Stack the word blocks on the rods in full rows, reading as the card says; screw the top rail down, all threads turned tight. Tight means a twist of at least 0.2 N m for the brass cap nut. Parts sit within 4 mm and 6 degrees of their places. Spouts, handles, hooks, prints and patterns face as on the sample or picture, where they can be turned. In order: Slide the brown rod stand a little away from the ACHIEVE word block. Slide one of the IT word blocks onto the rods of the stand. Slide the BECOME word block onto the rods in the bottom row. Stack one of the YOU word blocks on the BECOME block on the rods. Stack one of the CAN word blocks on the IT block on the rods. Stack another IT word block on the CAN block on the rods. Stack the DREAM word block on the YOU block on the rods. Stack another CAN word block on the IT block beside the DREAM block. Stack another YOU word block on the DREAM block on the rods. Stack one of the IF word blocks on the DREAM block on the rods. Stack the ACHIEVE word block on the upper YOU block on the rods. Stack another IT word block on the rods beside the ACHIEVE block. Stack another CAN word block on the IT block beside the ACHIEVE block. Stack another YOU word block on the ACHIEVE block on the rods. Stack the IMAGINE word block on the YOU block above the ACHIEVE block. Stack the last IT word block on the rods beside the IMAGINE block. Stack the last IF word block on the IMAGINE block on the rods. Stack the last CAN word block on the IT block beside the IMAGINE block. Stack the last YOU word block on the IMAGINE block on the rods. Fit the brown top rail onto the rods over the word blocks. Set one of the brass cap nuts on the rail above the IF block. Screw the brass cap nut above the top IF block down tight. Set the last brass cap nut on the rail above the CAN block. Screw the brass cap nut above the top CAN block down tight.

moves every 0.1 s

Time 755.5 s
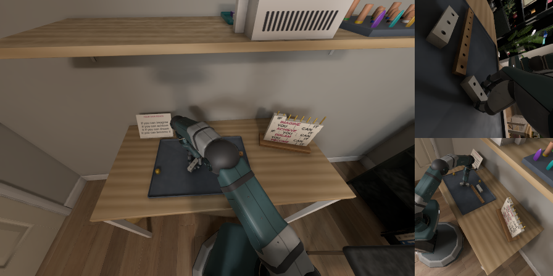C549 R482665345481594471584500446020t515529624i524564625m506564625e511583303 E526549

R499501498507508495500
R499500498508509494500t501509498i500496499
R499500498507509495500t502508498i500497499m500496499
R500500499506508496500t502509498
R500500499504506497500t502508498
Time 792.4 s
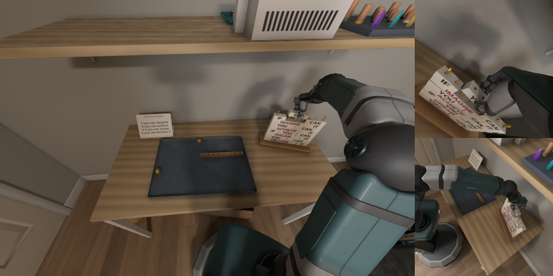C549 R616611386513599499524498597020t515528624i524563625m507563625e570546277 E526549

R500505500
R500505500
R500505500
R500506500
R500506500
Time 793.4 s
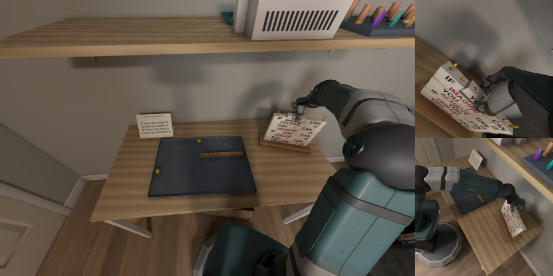C549 R615617386514599499524498597020t515528624i524563625m506563625e570546278 E526549

R500506500500500500500
R500505500
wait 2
R500500500t501507499i500496499m500497499
Rt500502500i500499500m500499500
Rt500499500i500501500m500501500
R500500500t500497500i500503500m500503500
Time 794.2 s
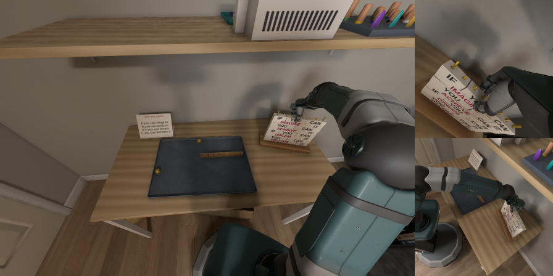C549 R615618386514599499524498597022t515527624i524564626m506564625e570546278 E526549

Rt500495500i500505500m500505500
Rt500494500i500508500m500507500
Rt500497500i500506500
hold
R500499500
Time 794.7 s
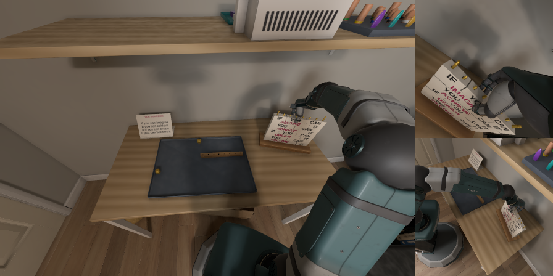C549 R615618386513599499524498597035t515522624i524572626m506571625e570546278 E526549

R500494500
R500487500m501500500
R500479500
R500473500
R500475500
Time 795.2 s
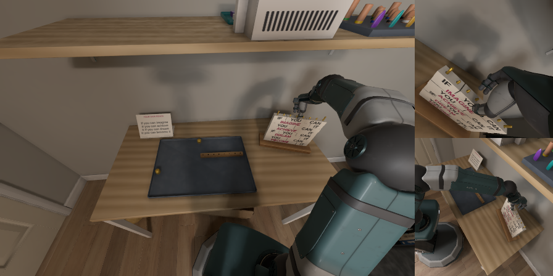C549 R615610386514599499524498597035t515522624i524572626m507571625e570546277 E526549

R500482499
R501491500
R501496500
hold
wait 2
Rt500498501i499503501m499498499
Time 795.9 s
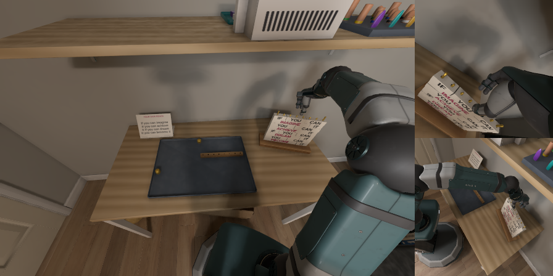C549 R615605386514599499524498597035t515522624i524572626m507571625e570545277 E526549

Rt500489502i497513502m498485490
Rt500477501i494523501m499473471
Rt501472499i494527498m500477459
Rt501476497i494521496m501488463
Rm501499480
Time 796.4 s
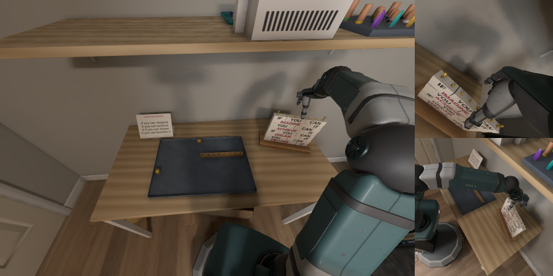C549 R615605386514599499524498597064t515494625i517601625m506544584e570545277 E526549

Rm500500491
Rm500500496
Rt500506501i500497501
R497494500t500516502i500489502
R492486499t500516501i500489501
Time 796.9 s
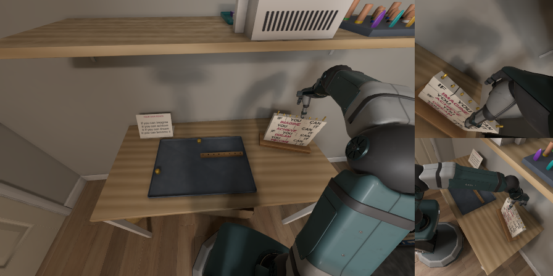C549 R614604386513599499524498597058t516498625i515598626m506544574e569545276 E526549

R481485498500499501500t500512500i500487500
R470490496501498502500t500510500i500489500
R458499494501497503500t500513500i500488500
R449504493501497504500t500514500i500488500
R446506492500496504500i500489500
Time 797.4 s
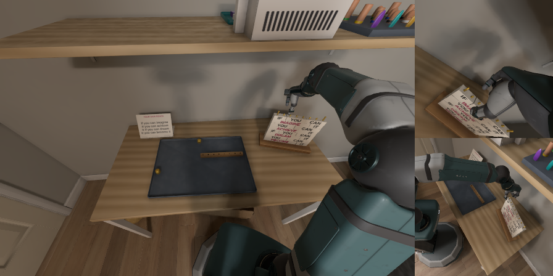C549 R595602383509600501520497598030t516517625i515579625m506544574e563541270 E526549

R447506491500496504500t500499500i500498500
R453509492500496504500t500503499i500495499m500500498
R459513492500497503500t500502500i500495500m501500500
R461522493500497503500i500495500m500500501
R459530491500497503500t500501500i500499500m500500501
